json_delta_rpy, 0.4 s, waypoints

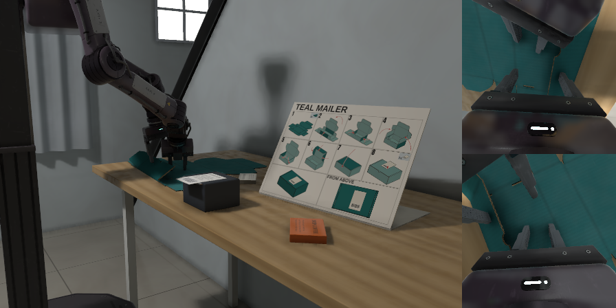R 417 -28 18, 21 53 -82, 94 -35 1, 39. L 385 33 52, 17 -1 -99, -99 1 -17, 86. Base. Camera -145 -1470 329, 47 87 -17, 88 -48 0

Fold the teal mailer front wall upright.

{"right": {"position": {"x": -7.3, "y": -0.9, "z": -14.7}, "rotation": {"roll": -1.2, "pitch": 1.0, "yaw": 0.1}}, "left": {"position": {"x": 9.5, "y": 7.7, "z": -20.4}, "rotation": {"roll": 0.5, "pitch": -0.4, "yaw": 0.6}, "grip": 0.77}, "base": {"forward": 0.2, "left": 0.0, "turn_left": 0.0}}
